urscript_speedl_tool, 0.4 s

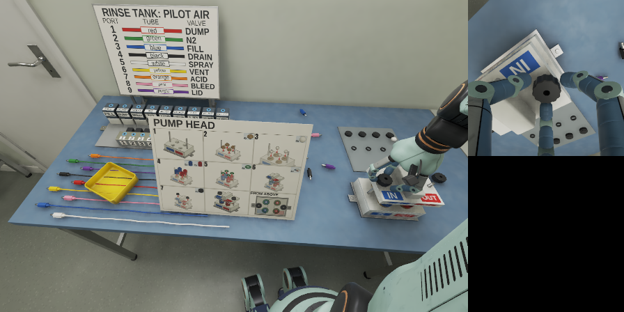R 420 472 276, 0 100 1, -38 -1 93, 41, tips 0 -29 147, 25 14 147, -24 14 146. Base. Head -10 53. Camera 610, 0 80 60, 100 0 0

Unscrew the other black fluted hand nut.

speedl(in_tool([0.000, 0.001, 0.001, 0.00, 0.00, 2.01]), a=5)
rq_move(181)
set_thumb([0.000, 0.000, 0.000])
set_index([0.000, 0.000, 0.000])
set_middle([0.000, 0.000, 0.000])
set_base([0.000, 0.000, 0.000])
set_head([0.00, 0.00])
